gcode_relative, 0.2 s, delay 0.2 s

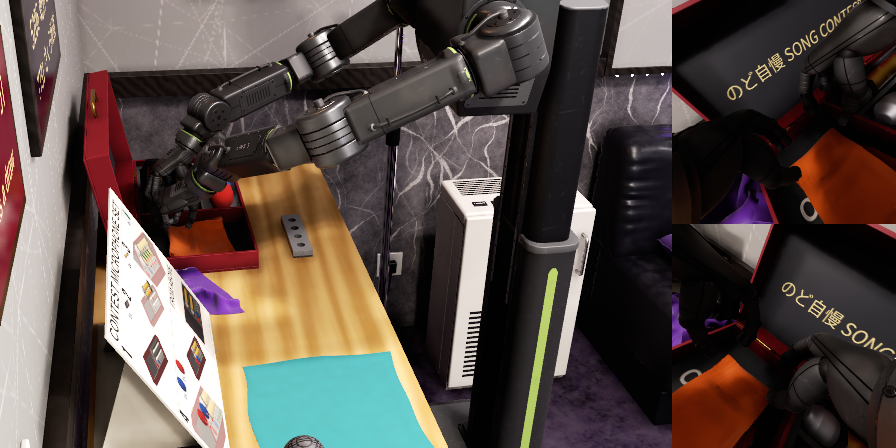R 608 -162 82, -1 26 -96, 97 22 5, 29, tips 13 19 104, 20 60 105, 5 61 105, -9 34 56, -18 33 50. L 597 -79 82, -2 -26 -97, -98 19 -3, 30, tips 13 -18 104, 20 -60 105, 5 -61 105, -8 -34 56, -18 -33 50. Base. Camera 615 1487 911, -18 -86 -47, -98 19 3

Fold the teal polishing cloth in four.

T1 G91 G1 X-19.3 Y4.9 Z10.0 A-0.7 B0.1 C3.0 S32.6
T1 M100 (thumb) -0.1 -2.8 0.0
T1 M100 (index) 0.1 3.7 0.1
T1 M100 (middle) 0.0 1.4 0.1
T2 G91 G1 X-13.7 Y11.3 Z7.0 A0.8 B0.1 C-4.0 S32.7
T2 M100 (thumb) -0.1 1.8 0.0
T2 M100 (index) 0.1 -3.7 0.0
T2 M100 (middle) 0.1 -1.7 0.0
